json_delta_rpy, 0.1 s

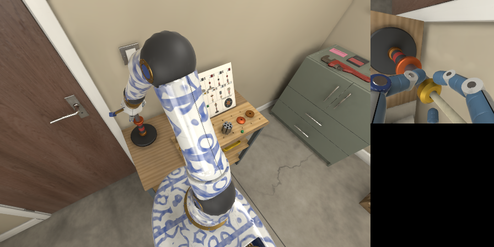R 588 104 251, 52 13 -84, 81 -37 45, 46, tips 0 -19 145, 9 5 146, -56 34 148. Base. Head -29 54. Camera 4 116 868, 51 -28 -81, -48 -88 0

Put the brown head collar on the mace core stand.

{"arm": {"grip": 0.35, "middle": {"middle_x": -1.4, "middle_y": 0.5, "middle_z": -0.3}}}
